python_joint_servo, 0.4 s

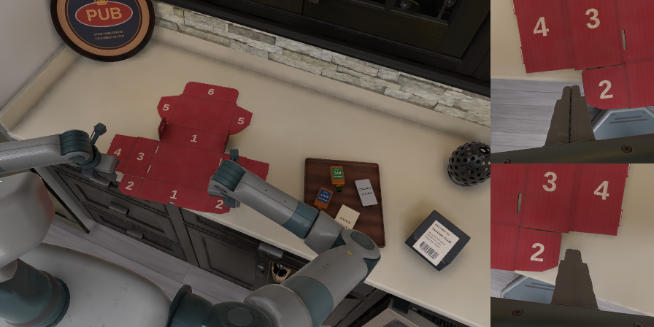R joints 45 30 -73 113 40 -93 72, 524 -103 38, 21 1 -98, 4 -100 0, 0. L joints 41 55 -69 118 46 -78 63, 508 305 36, 21 1 -98, 4 -100 0, 0. Torso joints 936. Base. Camera 14 -276 1151, 50 14 -85, 26 -96 -1
right.servo_j([0.792, 0.518, -1.275, 1.966, 0.701, -1.620, 1.250])
right.gripper.move(0.000)
left.servo_j([0.721, 0.963, -1.206, 2.054, 0.811, -1.369, 1.099])
left.gripper.move(0.000)
torso.move(0.936)
base.move(0.000, 0.000, 0.000)

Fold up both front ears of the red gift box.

right.servo_j([0.789, 0.508, -1.283, 1.949, 0.697, -1.622, 1.248])
left.servo_j([0.715, 0.955, -1.212, 2.046, 0.797, -1.371, 1.102])
left.gripper.move(0.005)
